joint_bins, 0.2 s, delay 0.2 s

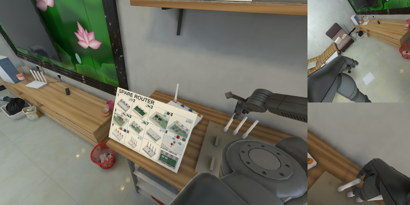R joints 76 128 -101 111 48 -46 75, 141 -699 148, 1 -4 -100, 37 -93 4, 13, tips 15 27 124, 15 66 126, 6 43 74, -10 40 66, -21 39 60. L joints 55 111 -19 125 101 -81 36, 295 417 426, 0 0 -100, -98 -17 0, 96, tips 15 12 123, 21 -106 124, 4 -106 125, -13 -107 122, -28 -104 102. Torso joints 320. Base. Head -39 40. Camera 64 -55 640, 58 -48 -66, -63 -77 1

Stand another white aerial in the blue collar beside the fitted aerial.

128 128 128 128 128 128 128 14 128 132 128 129 123 128 128 128 128 128 128 128 128 128 128 128 128 128 128 128 128 128 255 128 128 128 128 128 128 128 128 128 128 128 128 128 128 128 128 128 128 128 128 128
